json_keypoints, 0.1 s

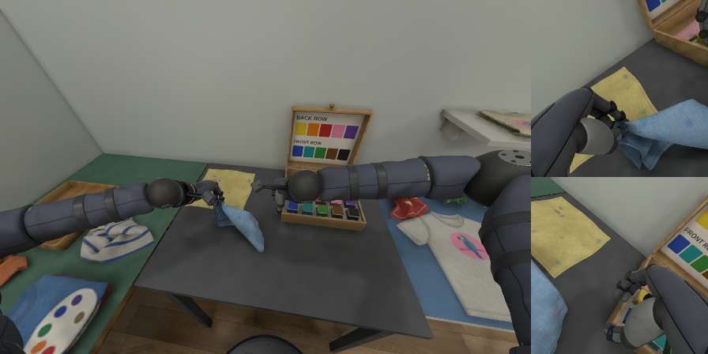R 518 3 907, 0 14 -99, 99 15 2, 39, tips 15 20 124, 24 74 125, 6 74 125, -10 40 66, -21 39 60. L 518 209 883, 9 -17 -98, -98 15 -11, 0, tips 20 -52 120, 24 -61 127, 5 -44 120, -10 -43 56, -22 -42 51. Base. Head 5 42. Camera 134 7 1371, 74 7 -67, 9 -100 0
{"right": {"points": [518.0, -14.0, 1026.1, 488.9, -1.3, 906.6, 547.4, 7.3, 907.9], "thumb": [14.7, 19.9, 124.2], "index": [23.9, 73.9, 125.4], "middle": [6.3, 74.1, 125.5], "ring": [-9.9, 40.2, 65.9], "little": [-21.2, 39.0, 59.6]}, "left": {"points": [507.8, 229.4, 1000.5, 508.3, 210.1, 881.7, 527.9, 207.2, 883.9], "thumb": [19.6, -52.1, 120.2], "index": [23.9, -60.8, 127.2], "middle": [5.3, -44.0, 120.1], "ring": [-10.0, -42.8, 56.0], "little": [-21.8, -41.6, 51.2]}, "base": [0.0, 0.0, 0.000], "head": [0.088, 0.731]}

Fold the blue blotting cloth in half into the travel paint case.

{"right": {"points": [514.9, -0.2, 1020.9, 485.7, 12.6, 901.5, 544.4, 21.2, 902.8], "thumb": [14.8, 20.1, 124.2], "index": [23.9, 73.7, 125.4], "middle": [6.3, 73.4, 125.4], "ring": [-9.9, 40.2, 66.1], "little": [-21.0, 38.9, 59.6]}, "left": {"points": [513.8, 240.9, 990.4, 514.4, 221.6, 871.5, 534.1, 219.1, 873.7], "thumb": [19.8, -73.4, 107.3], "index": [19.9, -36.9, 117.4], "middle": [4.6, -39.4, 116.6], "ring": [-10.2, -43.1, 55.8], "little": [-21.2, -40.9, 51.4]}, "base": [0.1, 0.0, 0.000], "head": [0.090, 0.732]}
